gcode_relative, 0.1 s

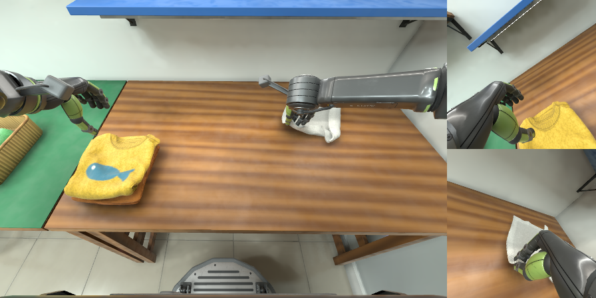R 563 -219 52, 11 1 -99, 81 -58 8, 0, tips 16 37 125, 22 50 126, 5 54 125, -12 47 122, -28 49 109. L 439 299 178, 18 -7 -98, -98 0 -18, 63, tips 15 -8 125, 21 -85 125, 4 -86 125, -12 -86 122, -27 -88 109. Base. Head 0 52. Camera 97 1 487, 62 0 -78, 0 -100 0

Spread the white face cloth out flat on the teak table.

T1 G91 G1 X-0.7 Y2.6 Z0.1 A0.0 B0.0 C0.2 S0.4
T2 G91 G1 X0.0 Y0.0 Z0.0 A0.0 B0.0 C0.0 S62.3
